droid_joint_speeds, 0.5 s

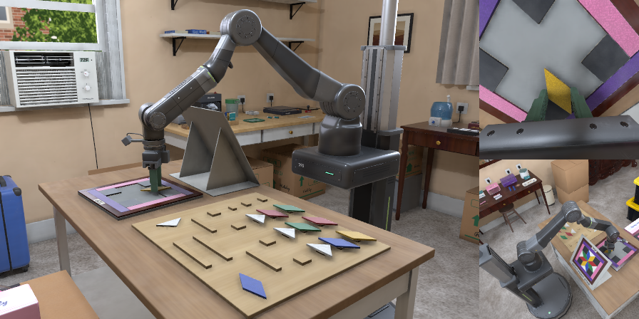R joints 16 65 61 0 54 24, 647 -241 30, -1 0 -100, -64 -76 0, 37. Torso joints 534. Base. Camera 1174 888 428, -59 -77 -25, -80 60 0

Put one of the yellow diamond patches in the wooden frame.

[0.00, 0.01, 0.00, 0.00, -0.01, 0.00, 0.52, 0.000, 0.000, 0.000, 0.000]
